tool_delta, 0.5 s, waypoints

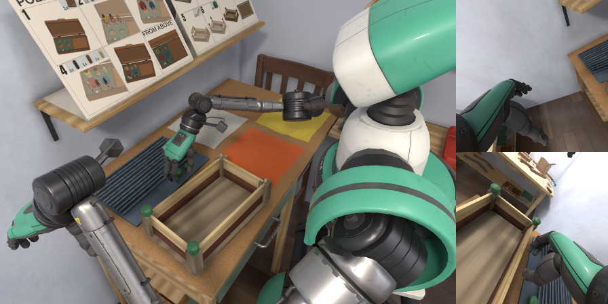R -138 665 677, -1 100 -1, -66 -1 -75, 37, tips 15 21 124, 24 73 126, 6 73 125, -10 40 66, -22 39 60. L -288 474 316, 0 100 0, 94 0 -33, 96, tips 15 12 123, 21 -106 124, 4 -106 125, -13 -107 122, -28 -104 102. Base. Camera 1585, 0 65 76, 100 0 0

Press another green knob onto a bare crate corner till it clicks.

R409447564500501459501t500500500i500501500m500500500r500500500l501500499 L500500500 B500500500
